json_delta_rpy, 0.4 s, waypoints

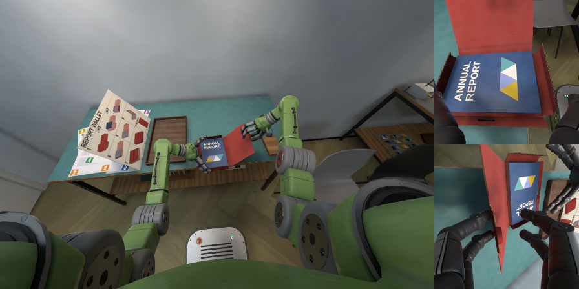R 589 -217 146, -1 61 -79, -1 79 61, 40, tips 18 -28 147, 18 28 147, -18 28 147, -18 -28 147. L 532 7 75, 14 -79 -60, -99 -7 -14, 126, tips 18 101 127, 18 -103 129, -18 -103 128, -18 101 129. Base. Head -5 55. Camera 105 -7 783, 57 -5 -82, -9 -100 0

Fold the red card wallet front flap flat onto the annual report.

{"right": {"position": {"x": 0.9, "y": -0.2, "z": -0.5}, "rotation": {"roll": -0.9, "pitch": -0.2, "yaw": 0.1}, "thumb": {"thumb_x": 0.0, "thumb_y": 0.3, "thumb_z": 0.7}, "index": {"index_x": 0.0, "index_y": -0.3, "index_z": 0.1}, "middle": {"middle_x": 0.0, "middle_y": 0.7, "middle_z": -0.9}, "ring": {"ring_x": 0.0, "ring_y": 0.7, "ring_z": 0.0}}, "left": {"position": {"x": 4.4, "y": -0.1, "z": -2.6}, "thumb": {"thumb_x": 0.0, "thumb_y": 0.3, "thumb_z": -0.3}, "index": {"index_x": 0.0, "index_y": 0.1, "index_z": 0.1}, "middle": {"middle_x": 0.0, "middle_y": 0.1, "middle_z": 0.1}, "ring": {"ring_x": 0.0, "ring_y": 1.0, "ring_z": -1.0}}, "base": {"forward": 0.0, "left": 0.1, "turn_left": 0.0}, "head": {"pan": -0.1, "tilt": 0.0}}
